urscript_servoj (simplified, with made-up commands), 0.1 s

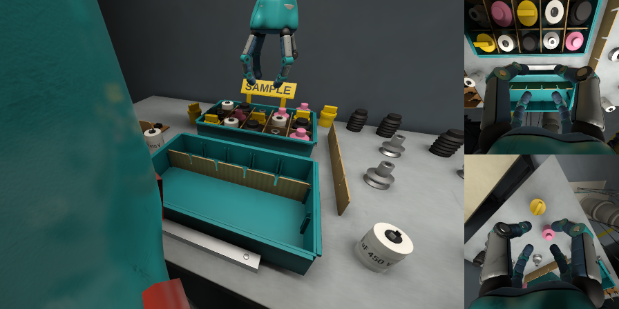R joints 78 36 -62 80 84 -97 -75, 516 -141 195, -2 -1 -100, -68 73 1, 46, tips 0 -30 123, 30 0 123, 0 29 123, -29 0 123. L joints 70 84 -68 119 -85 83 41, 390 353 199, 0 1 -100, 99 -16 0, 56, tips 0 35 123, 34 0 123, 0 -34 123, -34 0 123. Torso joints 524. Base. Head 57 37. Camera 123 73 282, 43 67 -60, 84 -54 0
right: servoj([1.3661, 0.6347, -1.0894, 1.4028, 1.4661, -1.6944, -1.3080])
right: rq_move(162)
right: set_thumb([0.000, -0.030, 0.123])
right: set_index([0.030, 0.000, 0.123])
right: set_middle([0.000, 0.029, 0.123])
right: set_ring([-0.029, 0.000, 0.123])
left: servoj([1.2164, 1.4633, -1.1871, 2.0759, -1.4875, 1.4515, 0.7168])
left: rq_move(142)
left: set_thumb([0.000, 0.035, 0.123])
left: set_index([0.034, 0.000, 0.123])
left: set_middle([0.000, -0.034, 0.123])
left: set_ring([-0.034, 0.000, 0.123])
set_torso([0.524])
set_base([0.000, 0.000, 0.0000])
set_head([1.0004, 0.6410])

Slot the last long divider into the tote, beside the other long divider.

right: servoj([1.3792, 0.5775, -1.1017, 1.3301, 1.4432, -1.6729, -1.3586])
right: rq_move(161)
right: set_index([0.029, 0.000, 0.124])
right: set_middle([0.000, 0.030, 0.124])
right: set_ring([-0.030, 0.000, 0.124])
left: servoj([1.2114, 1.4628, -1.1890, 2.0683, -1.4941, 1.4489, 0.7099])
left: set_index([0.035, 0.000, 0.123])
left: set_middle([0.000, -0.035, 0.123])
left: set_ring([-0.035, 0.000, 0.123])
set_base([0.000, 0.000, 0.0003])
set_head([0.9981, 0.6410])
